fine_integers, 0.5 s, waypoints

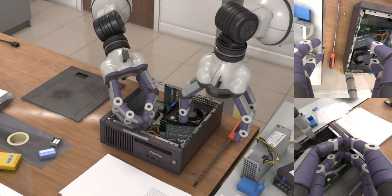R 1025 238 107, 39 71 -59, 82 -55 -13, 0, tips 29 -9 235, 29 10 236, -29 13 236, -29 -13 237. L 912 428 128, -3 -10 -99, 24 -97 9, 146, tips 30 86 235, 29 -86 234, -29 -86 235, -29 86 234. Camera 1924 924 930, -67 -50 -55, -61 79 2
102503,23761,10711,-21603,-10652,-10030,0,2948,-914,23532,2948,1008,23586,-2948,1315,23639,-2948,-1302,23677,91247,42786,12755,30243,3609,-648,14577,2983,8586,23469,2948,-8551,23435,-2948,-8562,23471,-2948,8563,23438

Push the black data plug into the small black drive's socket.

102400,23564,11276,-20594,-9908,-9689,0,2947,834,22749,2948,-1582,22290,-2948,-1458,22352,-2948,1598,22281,91232,42839,12777,30247,3612,-657,14591,2978,8606,23466,2948,-8561,23467,-2948,-8595,23469,-2948,8585,23470
